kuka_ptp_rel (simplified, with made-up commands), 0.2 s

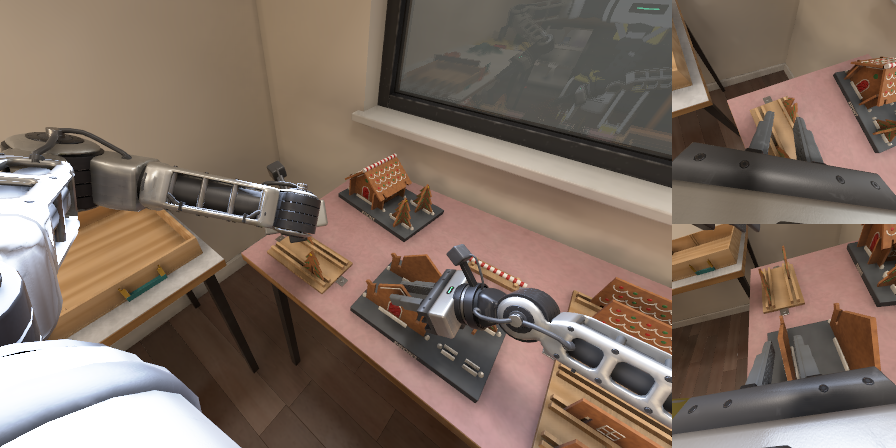R joints 60 25 -92 89 -92 24 -30, 441 89 102, 14 81 -57, 99 -17 0, 28. L joints 69 63 -94 120 25 -90 -70, 456 353 161, 52 51 -68, 70 -72 0, 28. Torso joints 465. Base. Camera 112 42 564, 63 38 -68, 51 -86 0

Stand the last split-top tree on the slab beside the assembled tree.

R: PTP_REL {A1 -0.01, A2 0.00, A3 0.01, A4 -0.02, A5 0.04, A6 0.00, A7 -0.05}
